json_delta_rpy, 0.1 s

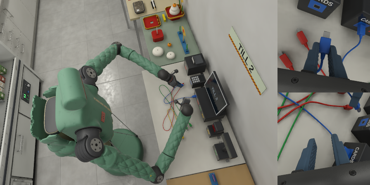R 734 88 950, 10 66 -75, 48 63 61, 29. L 757 253 922, 64 -23 -74, -3 -96 27, 18. Base. Camera 479 -551 2468, -5 47 -88, 97 -17 -15

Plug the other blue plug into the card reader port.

{"right": {"position": {"x": 3.6, "y": -22.0, "z": -3.4}, "rotation": {"roll": -1.2, "pitch": 4.3, "yaw": -3.1}}, "left": {"position": {"x": 14.0, "y": 5.4, "z": -5.0}, "rotation": {"roll": 5.0, "pitch": -0.5, "yaw": 0.5}, "grip": 0.00}}
